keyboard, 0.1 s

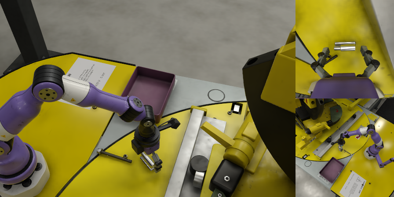R -15 830 489, 0 100 0, 58 1 -81, 82. Camera 850, -1 75 66, 100 2 0

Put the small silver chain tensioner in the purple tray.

> x16
